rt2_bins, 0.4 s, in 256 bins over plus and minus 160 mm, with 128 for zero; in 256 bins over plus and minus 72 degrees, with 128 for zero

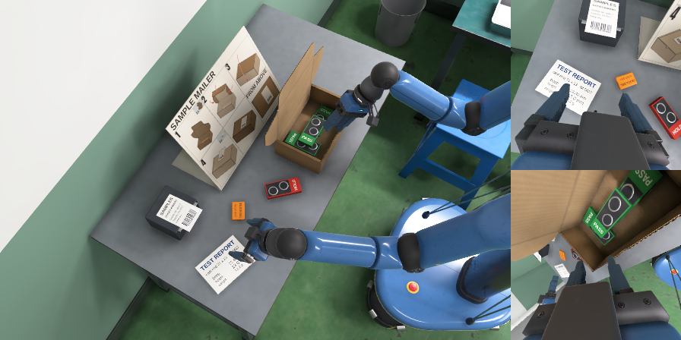R 572 28 944, 36 44 -82, -52 -64 -57, 43. L 639 454 899, 64 2 -77, 3 -100 0, 94. Base. Camera 375 766 2180, 24 -36 -90, -87 -50 -3

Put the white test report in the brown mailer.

0 128 128 128 128 128 128 140 156 177 109 128 123 115 1 128 128 128
